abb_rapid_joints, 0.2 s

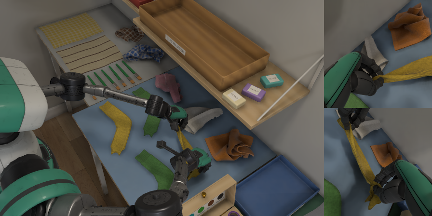R joints -52 135 34 106 62 -27 62, 551 -204 78, 0 -1 -100, 96 29 0, 0, tips 16 45 121, 21 58 125, 5 57 124, -12 53 122, -27 55 109. L joints 73 13 -73 76 31 -75 61, 616 -23 76, 1 0 -100, -100 2 -1, 0, tips 17 -44 122, 22 -59 125, 4 -59 124, -12 -55 122, -27 -58 109. Torso joints 237. Base. Camera 98 -626 1092, 39 54 -75, 82 -58 1
T_ROB_R: MoveAbsJ [-51.7,134.6,33.6,106.5,62.4,-26.5,62.3], vmax, fine, tool0;
T_ROB_R: g_MoveTo 0.0;
T_ROB_R: Set_thumb [15.7,45.1,121.4];
T_ROB_R: Set_index [21.1,57.9,125.0];
T_ROB_R: Set_middle [4.6,56.6,123.9];
T_ROB_R: Set_ring [-12.0,53.3,121.8];
T_ROB_R: Set_little [-27.0,55.1,108.9];
T_ROB_L: MoveAbsJ [72.6,13.1,-72.7,76.2,31.4,-74.5,60.7], vmax, fine, tool0;
T_ROB_L: g_MoveTo 0.0;
T_ROB_L: Set_thumb [16.7,-43.8,121.8];
T_ROB_L: Set_index [21.6,-58.8,124.7];
T_ROB_L: Set_middle [4.2,-58.5,123.8];
T_ROB_L: Set_ring [-12.2,-55.3,121.5];
T_ROB_L: Set_little [-27.2,-57.7,109.4];
Set_torso [236.6];
Set_base [0.0,0.0,0.0];

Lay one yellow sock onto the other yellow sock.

T_ROB_R: MoveAbsJ [-51.9,136.2,36.4,109.8,59.6,-30.2,67.4], vmax, fine, tool0;
T_ROB_R: Set_thumb [17.3,57.0,116.3];
T_ROB_R: Set_index [20.1,45.9,121.0];
T_ROB_R: Set_middle [4.7,54.2,122.8];
T_ROB_R: Set_ring [-12.1,53.1,121.8];
T_ROB_R: Set_little [-27.1,55.9,108.9];
T_ROB_L: MoveAbsJ [72.5,19.7,-72.5,84.1,33.6,-76.5,61.4], vmax, fine, tool0;
T_ROB_L: Set_thumb [17.7,-56.8,116.8];
T_ROB_L: Set_index [20.9,-49.3,121.4];
T_ROB_L: Set_middle [4.4,-55.4,122.6];
T_ROB_L: Set_ring [-12.2,-55.2,121.6];
T_ROB_L: Set_little [-27.2,-56.9,109.4];
Set_base [0.1,0.0,0.0];
